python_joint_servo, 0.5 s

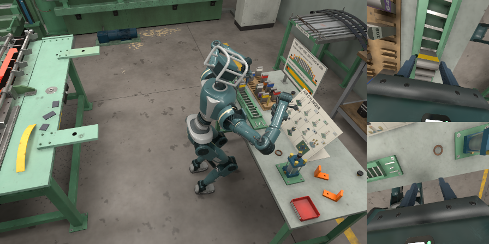R joints 154 73 -115 120 -55 113 -130, 290 -321 1091, -1 0 -100, 0 -100 0, 54. L joints 129 65 -115 132 -71 89 -28, 324 246 956, 0 1 -100, -100 1 0, 61. Torso joints 306. Base. Camera -487 -1217 2229, 14 67 -73, 98 -22 -1
right.servo_j([2.683, 1.275, -1.999, 2.099, -0.961, 1.971, -2.262])
right.gripper.move(0.054)
left.servo_j([2.250, 1.138, -1.999, 2.297, -1.241, 1.547, -0.485])
left.gripper.move(0.061)
torso.move(0.306)
base.move(0.000, 0.000, 0.000)

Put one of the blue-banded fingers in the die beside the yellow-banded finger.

right.servo_j([2.683, 1.274, -1.999, 2.098, -0.961, 1.971, -2.262])
left.servo_j([2.286, 1.137, -1.933, 2.138, -1.175, 1.671, -0.614])
left.gripper.move(0.064)
